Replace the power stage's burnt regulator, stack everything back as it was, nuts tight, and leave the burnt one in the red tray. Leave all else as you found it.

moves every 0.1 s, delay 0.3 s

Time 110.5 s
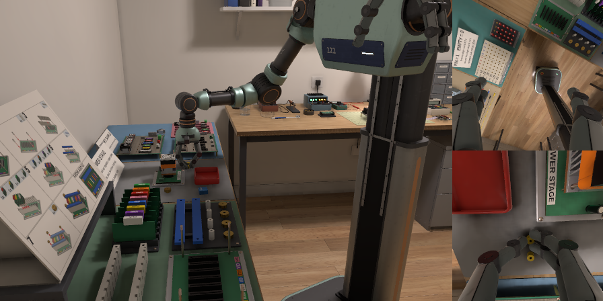C520 R463629577500600500400500490002t500491646i512511647m488510647e537564607 L566510407500600500452500588126t500575645i512426647m488426647e639429431

Rt500499500i500501500m500501500
R501497500t500498500i500502500m500502500
R501494500t500496500i500504500m500503500
R501489501t500496500i500505500m500504500
R501480501t500488499i500512499m500512499
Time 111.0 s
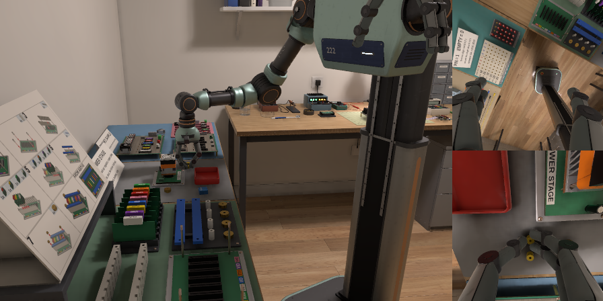C520 R463629577500600500400500490003t500491646i512511647m488511647e537564607 L566510407500600500452500588126t500575645i512426647m488426647e639429431

R501471500t500481499i500518499m500518499
R501464500t500476499i500523500m500524500
R500461500i500516500m500517500
R498460497
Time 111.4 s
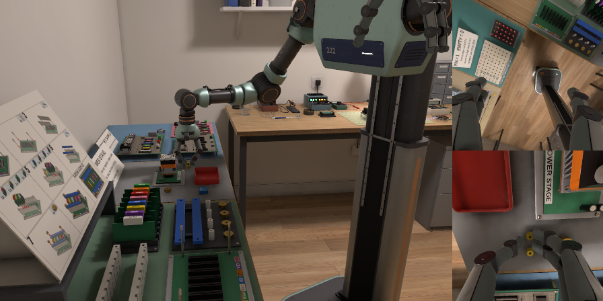C520 R463625578500600500400500490014t500485646i512517647m488516647e536563609 L566510407500600500452500588126t500575645i512426647m488426647e639429431

R495462491
R490473480
R485483471
R483493466
